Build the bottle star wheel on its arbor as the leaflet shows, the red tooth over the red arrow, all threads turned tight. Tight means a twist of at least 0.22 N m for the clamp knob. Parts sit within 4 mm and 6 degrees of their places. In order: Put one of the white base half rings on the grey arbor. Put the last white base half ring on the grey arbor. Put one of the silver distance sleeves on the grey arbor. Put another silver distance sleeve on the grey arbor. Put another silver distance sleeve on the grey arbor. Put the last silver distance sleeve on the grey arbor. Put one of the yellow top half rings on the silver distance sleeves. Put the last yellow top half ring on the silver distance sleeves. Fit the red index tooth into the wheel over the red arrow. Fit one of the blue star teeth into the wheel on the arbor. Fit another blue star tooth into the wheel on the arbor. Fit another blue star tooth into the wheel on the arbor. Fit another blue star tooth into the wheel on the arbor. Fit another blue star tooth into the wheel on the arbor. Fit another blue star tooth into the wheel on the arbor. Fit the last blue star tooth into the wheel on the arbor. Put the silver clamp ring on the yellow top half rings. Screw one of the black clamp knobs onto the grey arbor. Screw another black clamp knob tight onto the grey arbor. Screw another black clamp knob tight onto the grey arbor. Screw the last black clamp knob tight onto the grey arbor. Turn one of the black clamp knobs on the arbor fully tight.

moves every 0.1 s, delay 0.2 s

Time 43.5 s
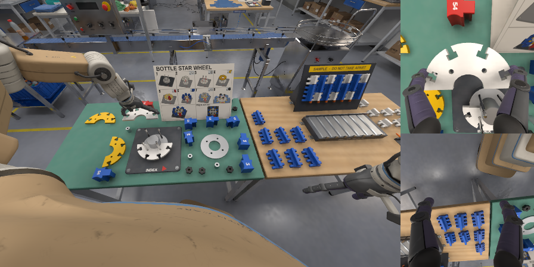C556 R602615271500600500400500510126t500426646i500574647e635527235 L422628365496595532600500510126t500586639i500417640e390535309 E517554

L530497460499501500500
L522504471
L513509482
L505507491
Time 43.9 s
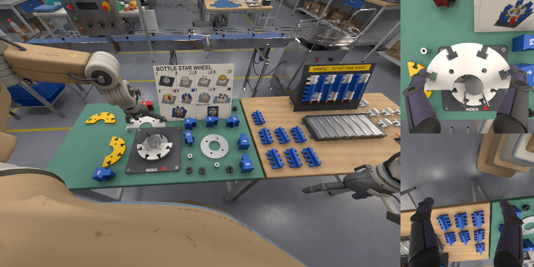C556 R602615271500600500400500510126t500426646i500574647e635527235 L435623348497595532600500508126t500586639i500417640e392533311 E517554

hold
L500499498
hold
hold
